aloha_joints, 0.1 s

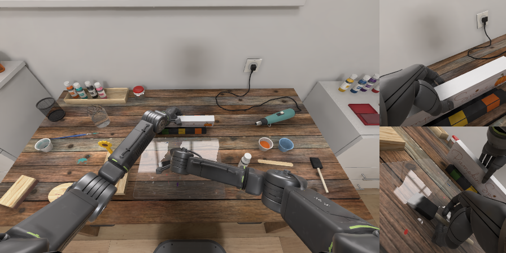R joints 38 11 -80 83 9 -65 70, 460 64 759, -5 4 -100, 98 20 -4, 10, tips 14 22 91, 15 53 91, 5 37 54, -8 36 48, -19 34 44. L joints 33 11 -35 68 24 -38 34, 645 45 833, 16 -43 -89, -99 0 -17, 17, tips 12 -20 105, 18 -57 105, 4 -42 103, -10 -45 102, -23 -47 92. Torso joints 775. Base. Head 0 52. Camera 130 1 1439, 62 0 -79, 0 -100 0
[0.567, 0.186, -0.603, 1.185, 0.425, -0.666, 0.594, 0.21, 0.012, -0.020, 0.105, 0.018, -0.057, 0.105, 0.004, -0.042, 0.103, -0.010, -0.045, 0.102, -0.023, -0.047, 0.092, 0.669, 0.187, -1.395, 1.454, 0.149, -1.138, 1.217, 0.13, 0.014, 0.022, 0.091, 0.015, 0.053, 0.091, 0.005, 0.037, 0.054, -0.008, 0.036, 0.048, -0.019, 0.034, 0.044, 0.775, 0.000, 0.000, 0.000, 0.001, 0.901]

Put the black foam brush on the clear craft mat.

[0.556, 0.187, -0.602, 1.190, 0.418, -0.660, 0.596, 0.02, 0.014, -0.034, 0.102, 0.017, -0.047, 0.103, 0.004, -0.042, 0.103, -0.010, -0.045, 0.102, -0.024, -0.047, 0.092, 0.690, 0.219, -1.375, 1.545, 0.182, -1.198, 1.198, 0.19, 0.015, 0.021, 0.091, 0.013, 0.061, 0.091, 0.005, 0.037, 0.060, -0.008, 0.034, 0.053, -0.018, 0.034, 0.048, 0.775, 0.000, 0.000, 0.000, 0.001, 0.901]
